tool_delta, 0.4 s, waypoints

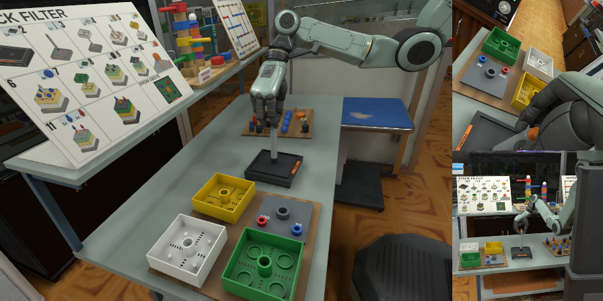R 106 308 673, 5 100 6, -63 8 -77, 11, tips 20 40 148, 31 68 150, 8 72 150, -13 50 70. Base. Camera 494, -6 50 86, 99 12 0

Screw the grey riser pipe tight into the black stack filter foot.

R499499500500505570489t501509497i499494498m500494497r500501498 B500500500
